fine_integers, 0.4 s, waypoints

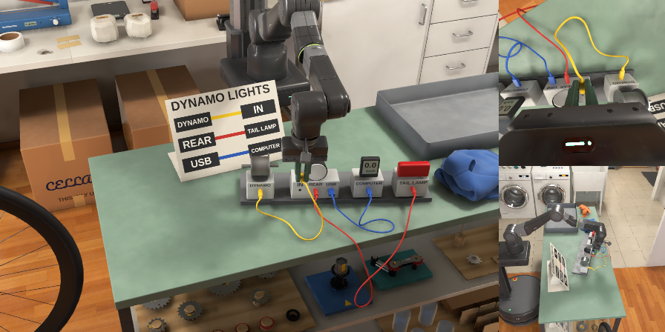R 743 -150 126, -13 4 -99, -29 -96 0, 11. Base. Camera 1861 -657 1041, -77 25 -59, 32 95 -1
74343,-15004,12552,-30801,4613,2026,1076,0,0,0

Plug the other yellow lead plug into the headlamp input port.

74343,-15004,8552,-30803,4474,2200,0,-20,-2,4
